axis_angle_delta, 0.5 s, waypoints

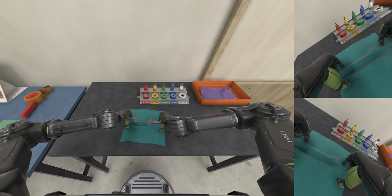R 392 -77 865, 1 15 -99, 100 -5 0, 31, tips 15 17 124, 14 82 125, 6 44 74, -10 40 66, -21 39 59. L 408 101 865, -2 -16 -99, -100 7 1, 28, tips 15 -18 125, 15 -79 126, 7 -44 74, -10 -40 66, -21 -39 60. Base. Head 0 46. Camera 103 0 1396, 69 0 -72, 0 -100 0

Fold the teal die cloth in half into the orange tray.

right position: 0.0 0.0 -0.2; rotation: -0.04 1.00 0.02 0.2; gripper: 1.6; thumb: 0.1 1.0 -0.1; index: 0.1 -1.1 -0.1; middle: 0.0 0.0 -0.3; ring: 0.0 0.0 -0.3; little: 0.0 0.0 -0.3
left position: -0.1 0.0 -0.2; rotation: 0.30 0.95 0.05 0.3; gripper: 1.5; thumb: 0.0 -1.0 -0.1; index: 0.0 0.9 -0.1; middle: 0.0 0.0 0.0; ring: 0.0 0.0 0.0; little: 0.1 0.0 0.0
base: 0.0 0.0 0.0
